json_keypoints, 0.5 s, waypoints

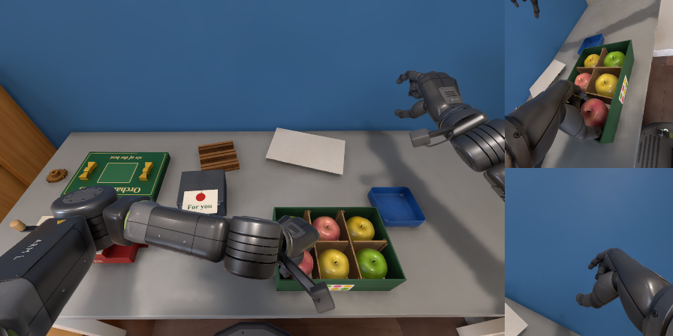R 600 -361 261, 78 8 -62, 61 6 79, 39, tips 15 10 125, 15 84 125, 6 44 74, -10 40 66, -21 39 59. L 278 -98 75, -6 -6 -100, -71 71 0, 40, tips 15 -9 124, 15 -82 126, 6 -45 63, -10 -42 56, -22 -42 51. Base. Head 0 46. Camera 96 -2 571, 66 0 -75, 0 -100 0
{"right": {"points": [506.5, -371.4, 334.7, 582.4, -363.3, 237.5, 618.6, -359.6, 284.0], "thumb": [15.2, 9.6, 124.6], "index": [14.9, 83.7, 125.4], "middle": [6.3, 43.5, 74.4], "ring": [-9.8, 40.1, 65.8], "little": [-21.3, 39.0, 59.2]}, "left": {"points": [284.6, -91.1, 195.0, 256.7, -76.9, 75.3, 299.1, -119.2, 75.4], "thumb": [15.0, -9.0, 124.4], "index": [15.0, -82.3, 125.5], "middle": [6.2, -45.3, 62.8], "ring": [-10.5, -42.1, 56.0], "little": [-22.2, -42.1, 51.0]}, "base": [0.0, 0.0, 0.000], "head": [-0.001, 0.798]}

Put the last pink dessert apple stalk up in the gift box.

{"right": {"points": [506.6, -371.5, 334.9, 582.7, -363.6, 237.9, 618.6, -359.8, 284.0], "thumb": [15.2, 9.3, 124.6], "index": [14.9, 83.6, 125.4], "middle": [6.3, 43.7, 74.2], "ring": [-9.9, 40.0, 65.9], "little": [-21.3, 38.9, 58.9]}, "left": {"points": [285.1, -91.3, 178.5, 262.4, -82.2, 58.8, 294.7, -114.4, 59.0], "thumb": [14.5, -9.1, 124.4], "index": [14.9, -81.5, 125.6], "middle": [6.2, -45.4, 62.8], "ring": [-9.8, -41.3, 57.1], "little": [-21.4, -41.1, 51.5]}, "base": [0.1, 0.7, 0.000], "head": [-0.002, 0.799]}
